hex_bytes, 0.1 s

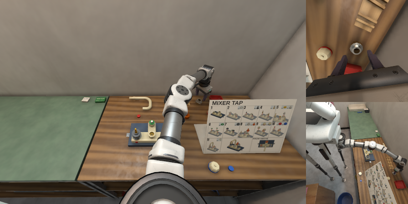R 354 573 639, 14 99 9, -50 -1 87, 61. Base. Head 11 45. Camera 1445, 0 70 71, 100 0 0

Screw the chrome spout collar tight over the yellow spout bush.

8008008058037F47FB729800800800800800
